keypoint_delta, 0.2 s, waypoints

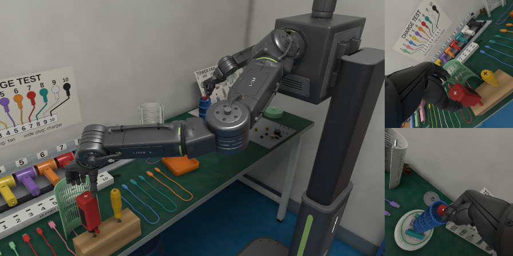R 90 559 1351, -1 100 0, -65 -1 76, 0, tips 8 45 100, 16 32 101, 5 41 56, -8 36 47, -19 35 42. L -270 528 630, -6 100 -7, 67 -1 -75, 61, tips 13 -3 104, 18 -76 106, 4 -76 106, -10 -76 102, -23 -75 92. Base. Camera 1582, 1 48 88, 100 -2 0

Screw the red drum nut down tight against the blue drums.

R498501499500499501502499503t507521487i505484487m500497501r500498503l501499503 L499500501t501500500i501500500m500499500r500500500l500498499 B500500500
